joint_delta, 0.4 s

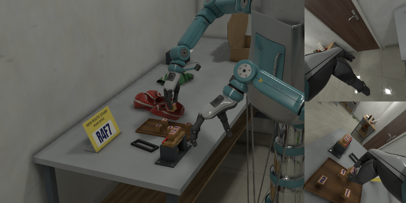R joints 12 81 -51 105 89 -19 -31, 341 -382 129, 0 -1 -100, 77 64 -1, 9, tips 15 29 124, 16 63 125, 6 44 63. L joints 33 50 -36 127 33 -88 50, 439 243 286, 0 0 -100, -100 0 0, 96, tips 15 12 123, 21 -106 124, 4 -106 125. Torso joints 441. Base. Camera 998 1490 984, -27 -88 -39, -95 31 -5

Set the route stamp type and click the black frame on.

R613367528446574241226491t502512497i502489497m500501500 L500500500500501500500500
